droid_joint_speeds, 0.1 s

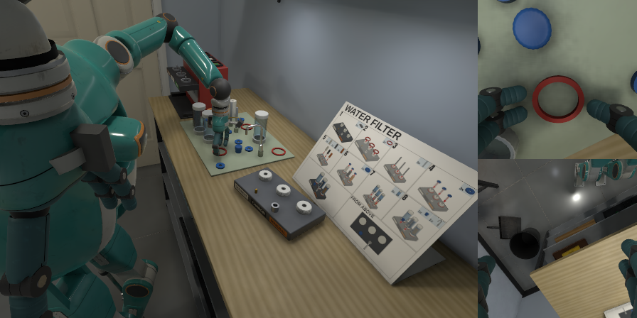R joints 101 109 -51 132 129 -104 -35, 260 -319 350, 0 0 -100, 0 100 0, 126, tips 0 -75 146, 12 74 147, -12 74 147. L joints 50 99 -66 124 -98 60 -57, 319 398 21, 0 -1 -100, -16 -99 1, 58, tips 0 37 136, 12 -37 137, -12 -37 137. Torso joints 468. Base. Camera 398 -478 571, -1 83 -56, 100 4 5

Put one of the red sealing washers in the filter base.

[0.00, 0.00, 0.00, 0.00, 0.00, 0.00, 0.00, 0.00, 0.000, 0.000, 0.000, 0.000, 0.000, 0.000, 0.000, 0.000, 0.000, -0.03, -0.05, -0.02, -0.03, -0.06, -0.03, 0.02, 0.54, 0.000, 0.000, 0.000, 0.000, 0.000, 0.000, 0.000, 0.000, 0.000, 0.000, 0.000, 0.000, 0.00]
